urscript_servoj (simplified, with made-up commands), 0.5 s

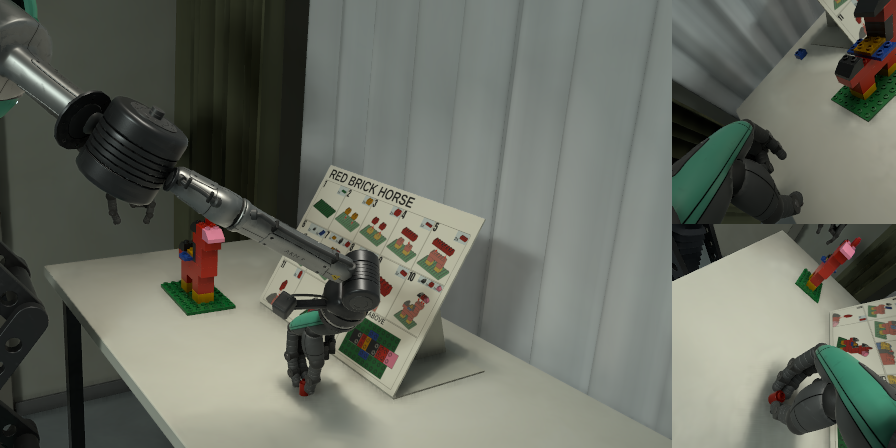R joints 49 49 -72 45 121 -70 -114, 446 -370 22, 0 1 -100, -2 100 1, 8, tips 15 34 124, 23 59 125, 7 57 126, -10 40 64, -21 39 58. L joints 29 84 -70 127 17 -38 67, 351 274 107, 0 0 -100, -98 19 0, 28, tips 15 -17 124, 15 -77 125, 7 -44 74, -10 -40 66, -21 -39 60. Torso joints 342. Camera -11 -1219 537, 48 83 -27, 87 -49 6
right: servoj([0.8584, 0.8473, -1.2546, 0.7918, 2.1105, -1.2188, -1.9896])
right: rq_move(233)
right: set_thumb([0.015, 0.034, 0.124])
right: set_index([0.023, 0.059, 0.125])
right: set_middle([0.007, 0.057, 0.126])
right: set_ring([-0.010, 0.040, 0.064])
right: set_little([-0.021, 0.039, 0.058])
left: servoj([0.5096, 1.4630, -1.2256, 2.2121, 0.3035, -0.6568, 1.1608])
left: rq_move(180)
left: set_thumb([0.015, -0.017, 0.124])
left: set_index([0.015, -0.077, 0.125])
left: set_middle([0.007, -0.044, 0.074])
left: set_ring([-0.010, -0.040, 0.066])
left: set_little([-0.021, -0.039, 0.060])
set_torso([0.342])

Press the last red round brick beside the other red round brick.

right: servoj([0.8904, 1.0235, -1.2796, 1.2552, 2.0587, -1.1212, -1.7263])
right: rq_move(255)
right: set_thumb([0.016, 0.046, 0.121])
right: set_index([0.022, 0.054, 0.123])
right: set_middle([0.006, 0.051, 0.123])
right: set_ring([-0.010, 0.040, 0.059])
right: set_little([-0.021, 0.039, 0.054])
left: servoj([0.5093, 1.4618, -1.2260, 2.2098, 0.3037, -0.6555, 1.1602])
left: rq_move(181)
left: set_little([-0.022, -0.040, 0.059])
